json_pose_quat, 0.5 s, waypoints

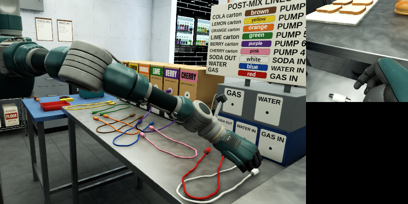R 625 -633 877, 63 10 -77, 16 -99 0, 14, tips 15 26 124, 15 68 126, 6 43 74, -10 40 66, -22 39 59. Base. Camera 56 -993 1195, 51 83 -23, 85 -52 3
{"arm": {"position": [0.625, -0.633, 0.877], "rotation": [0.027, -0.938, -0.074, -0.338], "gripper": 0.014, "thumb": [0.015, 0.026, 0.124], "index": [0.015, 0.068, 0.126], "middle": [0.006, 0.043, 0.074], "ring": [-0.010, 0.040, 0.066], "little": [-0.022, 0.039, 0.059]}, "base": [0.000, 0.000, 0.000]}

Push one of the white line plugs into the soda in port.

{"arm": {"position": [0.649, -0.633, 0.852], "rotation": [0.026, -0.938, -0.070, -0.338], "gripper": 0.013, "thumb": [0.014, 0.027, 0.124], "little": [-0.021, 0.039, 0.058]}, "base": [0.000, 0.000, 0.001]}
